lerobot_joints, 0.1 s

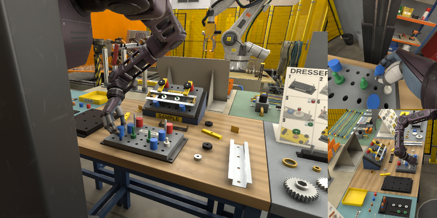R joints 78 17 -125 86 125 -72 -84, 303 -71 62, -26 -41 -87, -84 54 0, 18, tips 13 22 104, 21 53 105, 5 53 105, -8 36 47, -18 35 43. Torso joints 798. Base. Camera -305 -248 366, 94 4 -34, 5 -100 2
{"j1.pos": 77.8, "j2.pos": 16.8, "j3.pos": -125.0, "j4.pos": 85.8, "j5.pos": 125.1, "j6.pos": -72.5, "j7.pos": -84.0, "grip.pos": 23, "thumb_x.pos": 12.9, "thumb_y.pos": 22.2, "thumb_z.pos": 104.3, "index_x.pos": 20.7, "index_y.pos": 53.1, "index_z.pos": 105.4, "middle_x.pos": 5.3, "middle_y.pos": 53.0, "middle_z.pos": 104.8, "ring_x.pos": -8.1, "ring_y.pos": 35.7, "ring_z.pos": 46.8, "little_x.pos": -18.3, "little_y.pos": 34.8, "little_z.pos": 42.6, "t1.pos": 798.2, "forward.pos": 0.0, "left.pos": 0.0, "turn_left.pos": 0.0}

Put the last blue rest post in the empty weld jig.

{"j1.pos": 77.1, "j2.pos": 16.5, "j3.pos": -125.0, "j4.pos": 84.9, "j5.pos": 124.9, "j6.pos": -72.5, "j7.pos": -84.4, "grip.pos": 4, "thumb_x.pos": 15.1, "thumb_y.pos": 37.3, "thumb_z.pos": 100.3, "index_x.pos": 18.5, "index_y.pos": 45.3, "index_z.pos": 103.2, "middle_x.pos": 5.0, "middle_y.pos": 47.4, "middle_z.pos": 102.6, "ring_x.pos": -8.3, "ring_y.pos": 35.1, "ring_z.pos": 47.3, "little_x.pos": -18.1, "little_y.pos": 34.8, "little_z.pos": 42.6, "t1.pos": 798.3, "forward.pos": 0.0, "left.pos": -0.1, "turn_left.pos": 0.0}
